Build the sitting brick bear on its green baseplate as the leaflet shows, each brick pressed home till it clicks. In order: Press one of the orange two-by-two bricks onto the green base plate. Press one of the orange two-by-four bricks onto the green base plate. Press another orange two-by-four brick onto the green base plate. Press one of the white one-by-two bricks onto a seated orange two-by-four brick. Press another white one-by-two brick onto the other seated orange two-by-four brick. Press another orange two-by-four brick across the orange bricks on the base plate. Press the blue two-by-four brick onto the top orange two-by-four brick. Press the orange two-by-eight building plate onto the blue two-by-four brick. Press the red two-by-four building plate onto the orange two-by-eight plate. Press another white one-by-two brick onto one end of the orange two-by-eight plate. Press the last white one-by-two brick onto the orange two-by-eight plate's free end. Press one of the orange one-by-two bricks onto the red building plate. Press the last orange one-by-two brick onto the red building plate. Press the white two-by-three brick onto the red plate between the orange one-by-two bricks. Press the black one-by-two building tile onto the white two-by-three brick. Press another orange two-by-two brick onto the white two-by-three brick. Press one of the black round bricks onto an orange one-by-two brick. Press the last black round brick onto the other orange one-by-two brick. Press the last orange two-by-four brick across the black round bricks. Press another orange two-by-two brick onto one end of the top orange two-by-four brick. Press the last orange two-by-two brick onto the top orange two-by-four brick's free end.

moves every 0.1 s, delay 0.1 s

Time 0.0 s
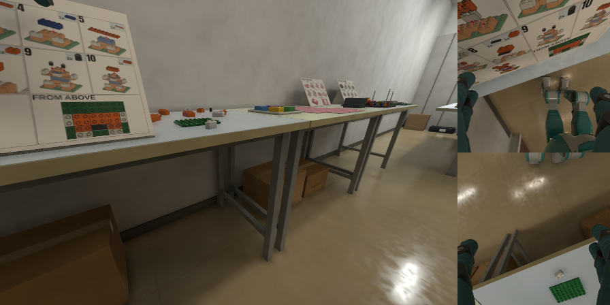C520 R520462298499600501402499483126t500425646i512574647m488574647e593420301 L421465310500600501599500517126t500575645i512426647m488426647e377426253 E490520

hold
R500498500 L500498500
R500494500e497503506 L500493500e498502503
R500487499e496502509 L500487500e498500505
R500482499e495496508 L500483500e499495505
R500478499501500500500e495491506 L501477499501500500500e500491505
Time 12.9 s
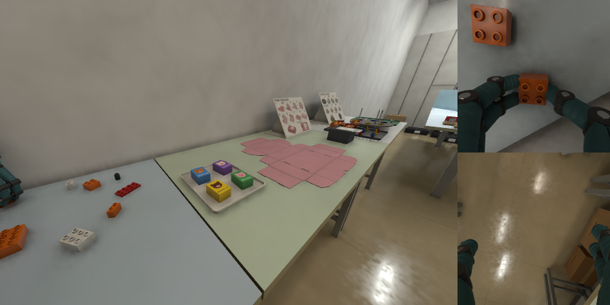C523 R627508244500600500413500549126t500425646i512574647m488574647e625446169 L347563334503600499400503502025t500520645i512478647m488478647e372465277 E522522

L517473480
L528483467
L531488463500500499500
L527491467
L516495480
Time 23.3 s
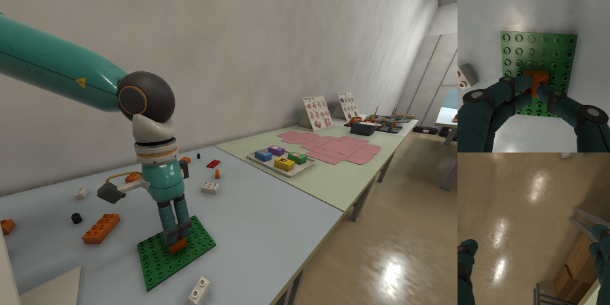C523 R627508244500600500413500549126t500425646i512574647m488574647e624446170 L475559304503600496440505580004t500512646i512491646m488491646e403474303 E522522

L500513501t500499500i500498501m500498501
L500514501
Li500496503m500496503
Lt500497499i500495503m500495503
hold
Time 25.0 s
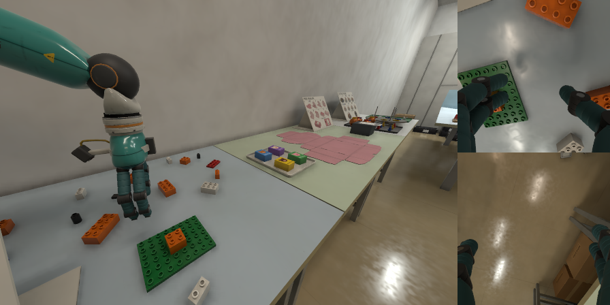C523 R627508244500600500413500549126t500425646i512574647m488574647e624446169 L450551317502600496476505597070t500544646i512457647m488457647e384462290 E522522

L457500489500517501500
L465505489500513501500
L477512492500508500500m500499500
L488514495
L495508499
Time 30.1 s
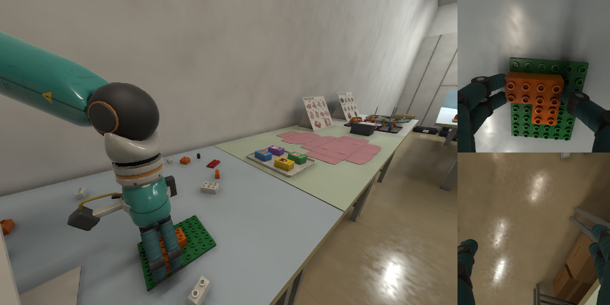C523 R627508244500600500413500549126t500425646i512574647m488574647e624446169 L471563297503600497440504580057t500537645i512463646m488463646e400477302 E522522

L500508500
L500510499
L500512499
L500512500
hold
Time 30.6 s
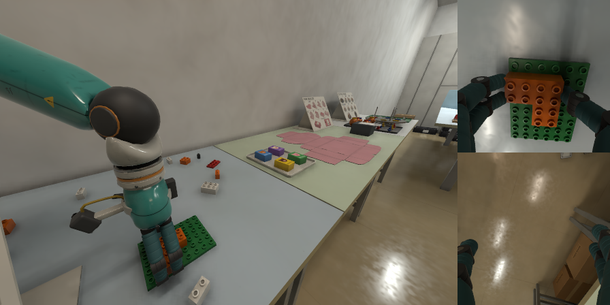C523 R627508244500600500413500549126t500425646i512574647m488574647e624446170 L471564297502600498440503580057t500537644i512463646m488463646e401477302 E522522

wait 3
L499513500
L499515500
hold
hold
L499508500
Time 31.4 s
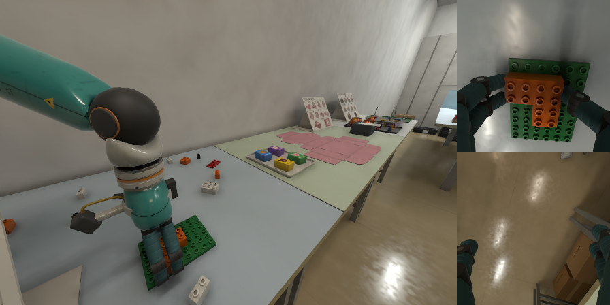C523 R627508244500600500413500549126t500425646i512574647m488574647e624446170 L471564297502600498440503580056t500537644i512463646m488463646e401478302 E522522

L500502500t500472493i500523496m500522496
L500501500t500490498i500508499m500508499
L500501500t500501500i500499500m500499500
Lt500502500i500498500m500498500
Lt500503500i500497500m500497500
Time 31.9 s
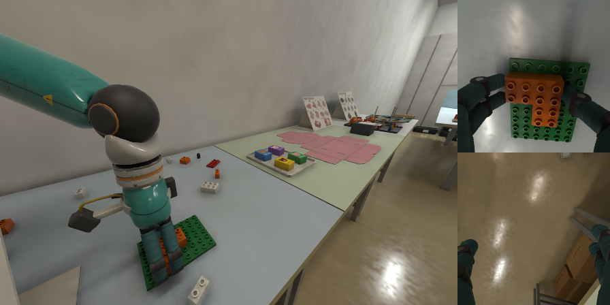C523 R627508244500600500413500549126t500425646i512574647m488574647e624445169 L471563297503600497440504580062t500540644i512461646m488460646e400477302 E522522

Lt500503500i500497500m500497500
hold
Li500499500
L500498499t500501501
L500489499
L500480499t500495501i500504500m500504500
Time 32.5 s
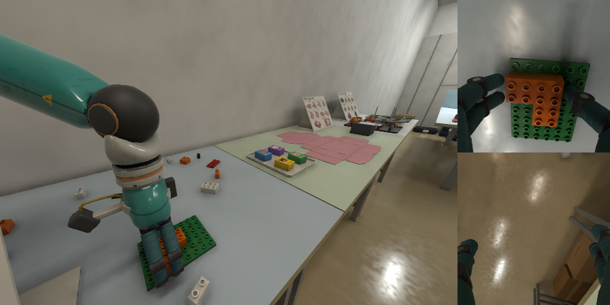C523 R627508244500600500413500549126t500425646i512574647m488574647e624446169 L471561296503600497440504580067t500543645i512459646m488458646e400476302 E522522

L500485499499500500500t500488500i500512500m500512500
Lt500488500i500512500m500512500
Lt500488500i500512500m500512500
Lt500488500i500511500m500512500
Lt500488500i500511500m500512500
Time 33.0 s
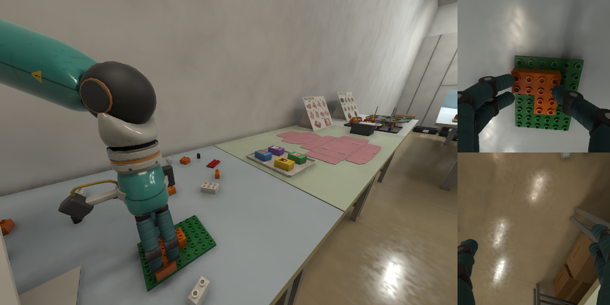C523 R627508244500600500413500549126t500425646i512574647m488574647e624446169 L471558296503600496440505580039t500528645i512472646m488472646e399474301 E522522

Lt500488500i500511500m500512500
Lt500489500i500511500m500512500
Lt500495500i500506500m500505500
Lt500497500i500505500m500505500
L499502499i500501500m500501500
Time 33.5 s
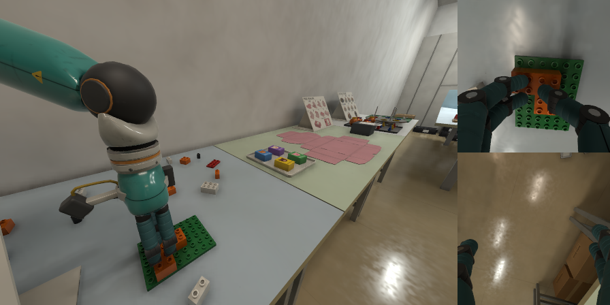C523 R627508244500600500413500549126t500425646i512574647m488574647e624446169 L471558296503600496440505580009t500513645i512486646m488487647e399474301 E522522

L499505499t500493497i500504498m500505498
L500507500t500499500i500502500m500502500
L500508500t500496499i500503499m500504499e502501501
L500510499t500494498i500506498m500507498
L500513499t500492497i500507497m500508497
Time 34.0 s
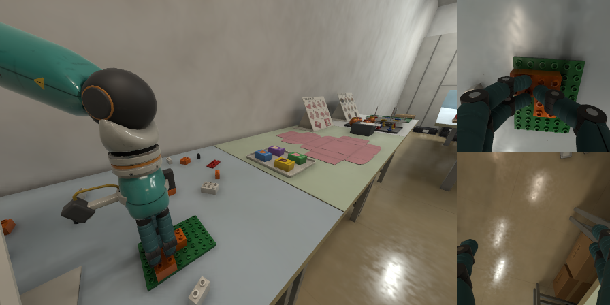C523 R627508244500600500413500549126t500425646i512574647m488574647e624446170 L471560296503600497440505580000t500506643i512491645m488492645e400474302 E522522

L499513500t500495498
L497511503t500507503i500494504m500493504
Li500492506m500491506
Li500491507m500490507
Lt500506503i500490507m500489507
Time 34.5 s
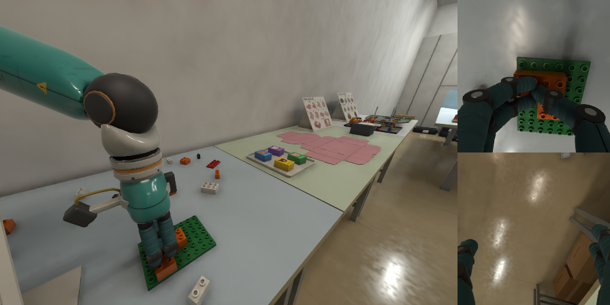C523 R627509244500600500413500549126t500425646i512574647m488574647e624446170 L472560296504600496440505580000t500507643i512494643m488495643e400475302 E522522

L497508503t500507503i500489507m500487507
L497504503t500507503i500488507m500486507
L497496506t500508503i500488506m500486506
L495488512t500509503i500489505m500487505
L492485523501499500500t500512501i500483502m500482502
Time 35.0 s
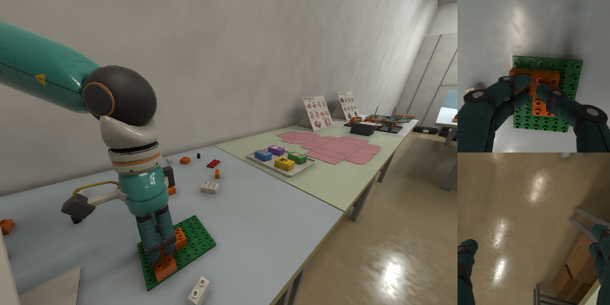C523 R627508244500600500413500549126t500425646i512574647m488574647e624446169 L470557298503600496440505580013t500514646i512484650m488483650e399472301 E522522

L488489536501498500500t500515499i500486497m500487497
L485495544500498500500t500520499i500484496m500485496
L484497547500498500500t500523499i500481497m500482497
L484497547501497500500t500519500i500482499m500483499
L484497546501497501500
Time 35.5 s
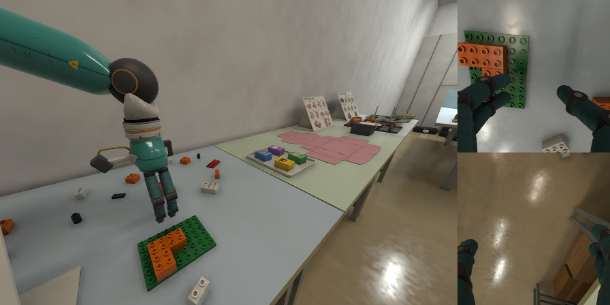C523 R627508244500600500413500549126t500425646i512574647m488574647e624446169 L463553321503600497436505577066t500542646i512459647m488459647e395469299 E522522

L484497546501497501500e505497503
L484497546
L485497544501498500500
L487499538
L490504529501499501500
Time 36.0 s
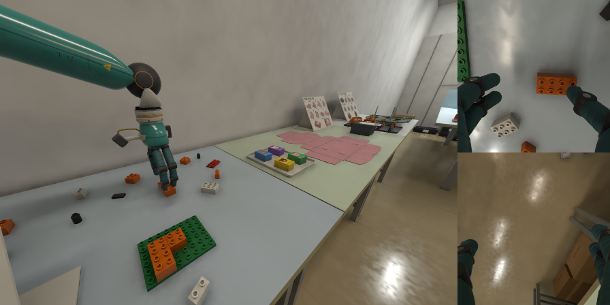C523 R627508244500600500413500549126t500425646i512574647m488574647e624446169 L454551345503600497433504575076t500547646i512454647m488454647e398469301 E522522

L493512518501499501500
L497513508
hold
L500501500
hold
hold
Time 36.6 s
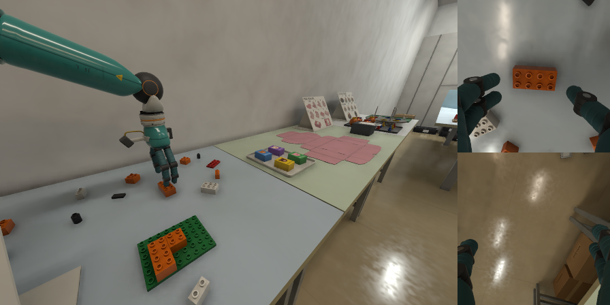C523 R627508244500600500413500549126t500425646i512574647m488574647e624446169 L452555350502600498433503574076t500547646i512454647m488454647e400472302 E522522

L501507500
L502517501
L502522501
L500520500
L500513500
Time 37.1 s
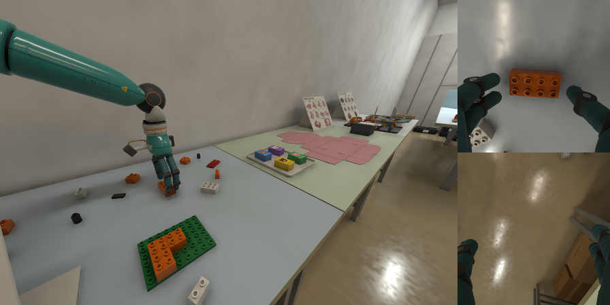C523 R627508244500600500413500549126t500425646i512574647m488574647e624446169 L453563350502600498433503574076t500547646i512454647m488454647e402476303 E522522

hold
hold
Lt500499500m500501500
Lt500491500i500509500m500509500
Lt500489500i500511500m500512500
Lt500489500i500511500m500512500
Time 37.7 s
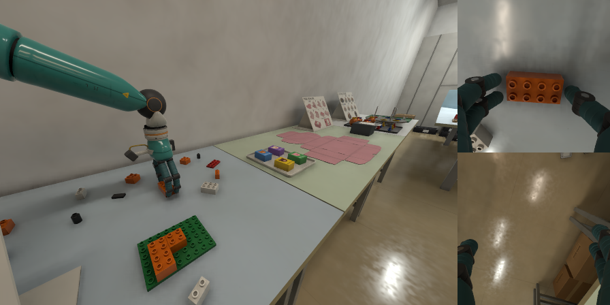C523 R627508244500600500413500549126t500425646i512574647m488574647e624446169 L453564350502600498433503574067t500542646i512458647m488459647e403477303 E522522

Lt500497499i500502499m500502499
Lt500483496i500511498m500512498
L500501500t500470491i500521495m500522495
Lt500465488i500526494m500528493
Li500526494
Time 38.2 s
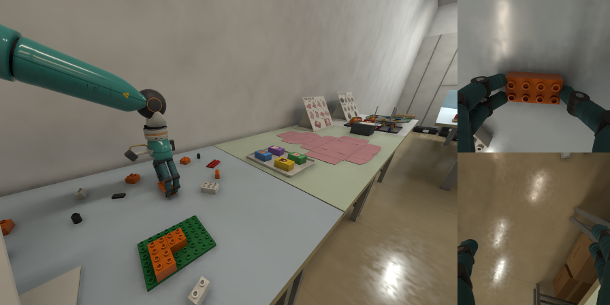C523 R627508244500600500413500549126t500425646i512574647m488574647e624446169 L453564350502600498433503574057t500537645i512462646m488462646e403477303 E522522

Lt500464488i500530493m500531492
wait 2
L502486498
L505474494499501500500
L514477481
L524488467500502500500
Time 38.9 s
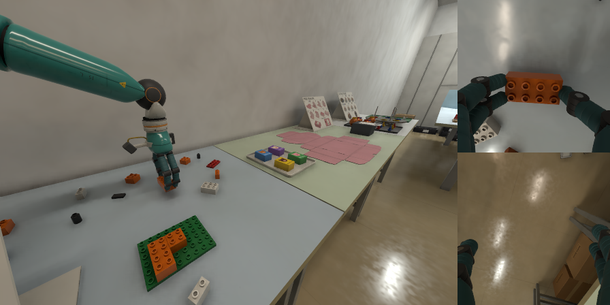C523 R627508244500600500413500549126t500425646i512574647m488574647e624446169 L455557348502600497433503574057t500537645i512462646m488463646e401474303 E522522

L529494461500503499500
L530496460500503499500e504494502
L530497460500502499500
L530497459500503500500
L530497459499503500500
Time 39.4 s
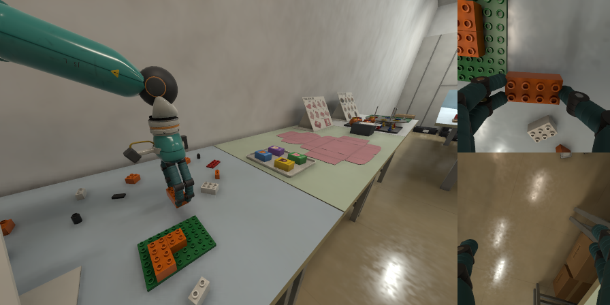C523 R627508244500600500413500549126t500425646i512574647m488574647e624446169 L472554324503600498437503578057t500536645i512462646m488463646e403471304 E522522

L530497461499503499500
L526501465
L521506471500501500500
L513514482500501500500
L506519492
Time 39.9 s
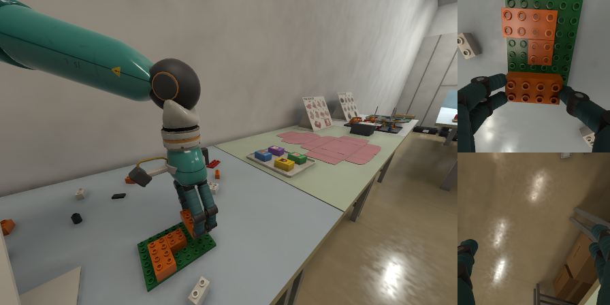C523 R627508244500600500413500549126t500425646i512574647m488574647e624446169 L485557307503600498440503580057t500536645i512462646m488463646e412475307 E522522

L501513498
L499504500
hold
hold
L498502499499500500500
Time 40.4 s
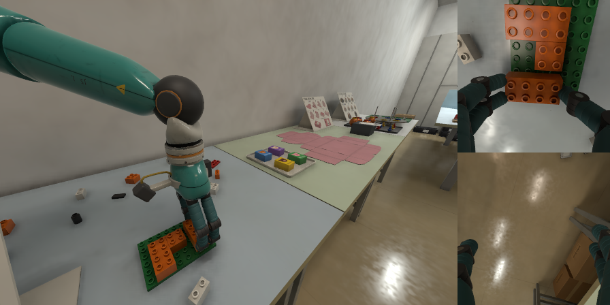C523 R627508244500600500413500549126t500425646i512574647m488574647e624446169 L485560307503600498440504580057t500536645i512462646m488463646e412477307 E522522

L495504497
L496506498
L499506499
hold
hold
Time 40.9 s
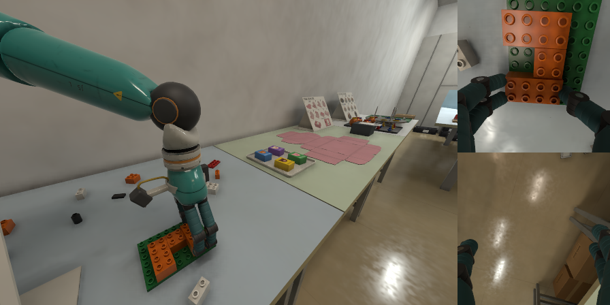C523 R627508244500600500413500549126t500425646i512574647m488574647e624446169 L483562306503600497440504580057t500537645i512463646m488463646e411478306 E522522

L500501500
L500500500
L501500500500501499500
hold
L501501500
L500502500
hold
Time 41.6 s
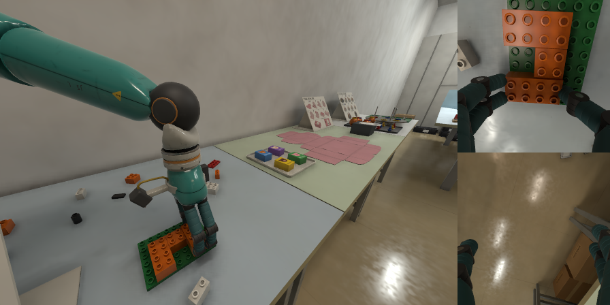C523 R627508244500600500413500549126t500425646i512574647m488574647e624446169 L484562306504600497441505580057t500537645i512462646m488463646e411478306 E522522

L500502500
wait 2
L500504499
L500506499e502500501
L500508499
L500510500
L500512499
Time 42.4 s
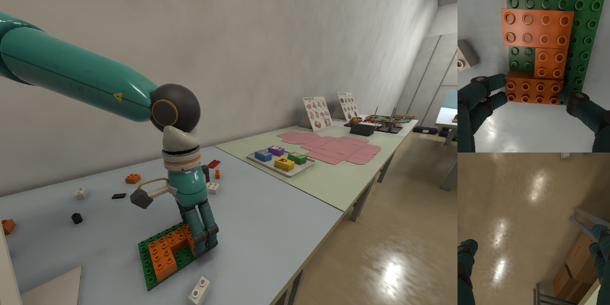C523 R627508244500600500413500549126t500425646i512574647m488574647e624446170 L484563306504600498441504581057t500537645i512463646m488463646e412478307 E522522

L499513499
hold
hold
L500506500
L500501499t500472493i500522496m500523496
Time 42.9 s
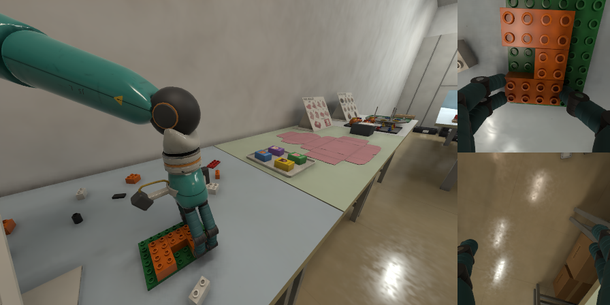C523 R627509244500600500413500549126t500425646i512574647m488574647e625446170 L484563306504600498441504581057t500536645i512463646m488463646e412479307 E522522

L500501499t500490498i500508499m500508499
Lt500501500i500499500m500499500
Lt500502500i500498500m500498500
Lt500502500i500497500m500497500
Lt500503500i500496500m500496500
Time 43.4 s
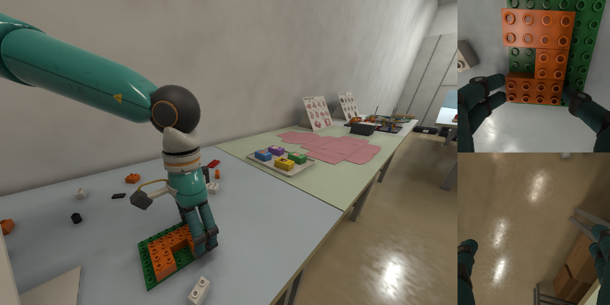C523 R627508244500600500413500549126t500425646i512574647m488574647e624446169 L484563306504600497441505581062t500540645i512460646m488460646e411478306 E522522

Lt500507500i500495500m500495500
Lt500505501
Li500498500m500498500
hold
L499498501
L496485502500501500500
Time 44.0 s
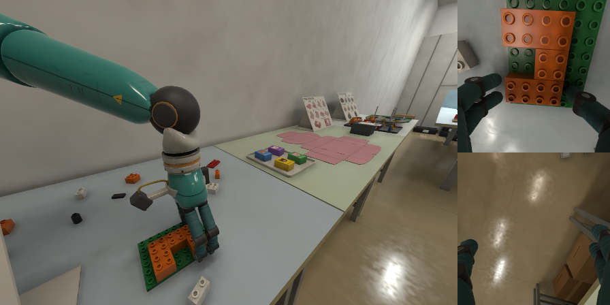C523 R627508244500600500413500549126t500425646i512574647m488574647e624446169 L484563306504600497441505581072t500545646i512456646m488456646e411478306 E522522

L490474504500503500500i500501500
L474479510500510500500t500494500i500505500m500504500
L458490517500516500500t500497500i500504500
L450497520499521500500i500501500m500501500
L449498521499525500500t500490499i500508500m500508500e468483481
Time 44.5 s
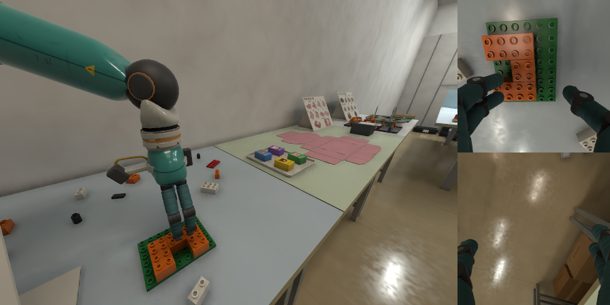C523 R627508244500600500413500549126t500425646i512574647m488574647e624446169 L473555310504600497453504588066t500542646i512459646m488458646e401471302 E522522

L449498521500528501500t500497500i500503500m500503500
L449498520501531501500t500495500i500505500m500505500
L449499520500532500500t500496500i500503500m500503500
L449498521500533500500t500489498i500508499m500508499
L449498520500533501500t500497500i500503500m500503500
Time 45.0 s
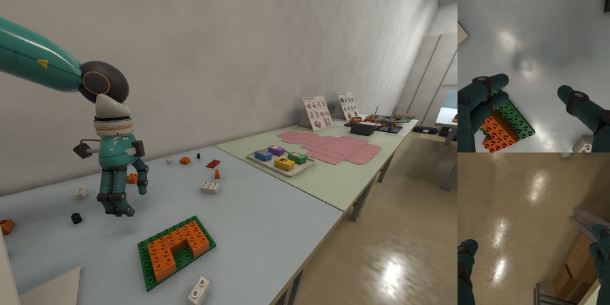C523 R627508244500600500413500549126t500425646i512574647m488574647e624446169 L442554323501600496510504599052t500534645i512465646m488464647e383462289 E522522

L450498520501533501500t500497500i500505500m500505500
L450498520501532500500t500499501i500504501m500504501
L449497520500531500500t500496500i500504500m500505500
L449498520500529500500t500496500i500505500m500505500
L449498520501527500500t500495499i500504499m500504499
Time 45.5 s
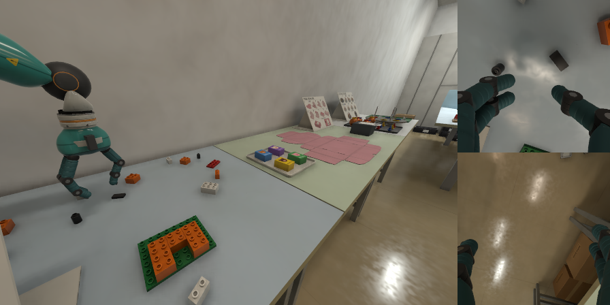C523 R627508244500600500413500549126t500425646i512574647m488574647e624446169 L417552333498600496559504580040t500529645i512471647m488471647e377459283 E522522

L453498519501522500500t500485495i500513497m500512497
L458500517500518501500t500499500i500501500m500502500e499499498
L471507512500512501500t500489497i500509498m500509498e502502503
L483513507501507501500t500505502i500497501m500498501
L492511502t500495499i500505499m500505499
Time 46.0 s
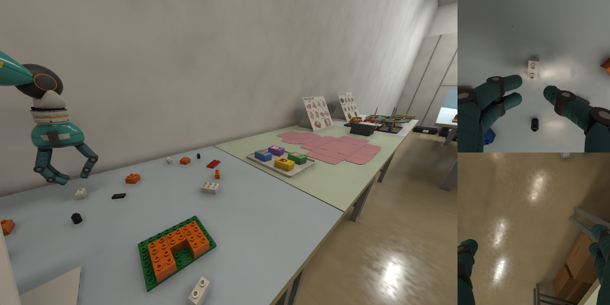C523 R627508244500600500413500549126t500425646i512574647m488574647e624446169 L394553342497600498585503553022t500519643i512479645m488479645e375459281 E522522

L498503501t500507503i500496502m500496502
L500500500500500500500
hold
hold
L503511500
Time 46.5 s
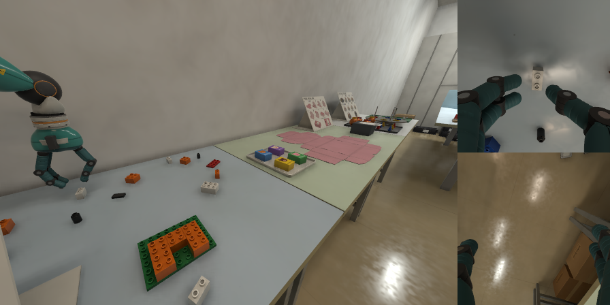C523 R627508244500600500413500549126t500425646i512574647m488574647e624446169 L392555343497600498586504551028t500523646i512478647m488478647e375460281 E522522

L504522499500501500500
L503524499
L501518500
L500510499
hold
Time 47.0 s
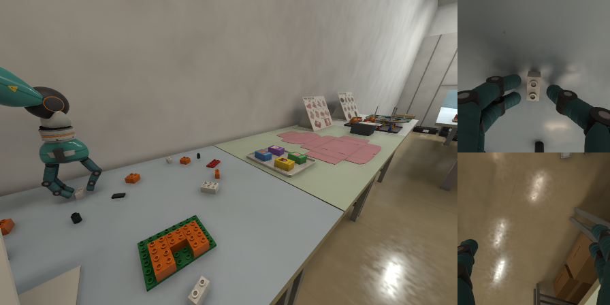C523 R627508244500600500413500549126t500425646i512574647m488574647e624446169 L393565342497600498586504550029t500524646i512478647m488477647e377465284 E522522

hold
Lt500495500i500505500m500505500
Lt500494500
Lt500494500i500505500m500506500
Lt500494500i500506500m500506500
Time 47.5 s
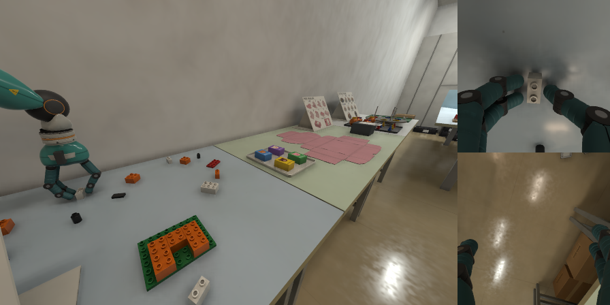C523 R627508244500600500413500549126t500425646i512574647m488574647e624446169 L393565342497600498586504550019t500518646i512482647m488482647e377465284 E522522

Lt500494500i500505500m500506500
Lt500494500i500506500m500506500
Lt500494497i500505498m500505498
Lt500482490i500514493m500515493
Lt500471482i500523488m500523488
